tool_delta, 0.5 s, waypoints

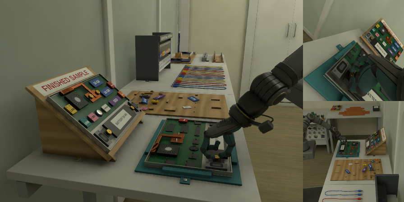R 165 339 583, 0 100 0, -97 0 23, 3, tips 10 27 91, 21 47 92, 6 38 59. Base. Camera 1124, 0 30 95, 100 1 0

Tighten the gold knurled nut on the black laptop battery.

R501500501500500500497t507503497i495499498m500500499 B500500500
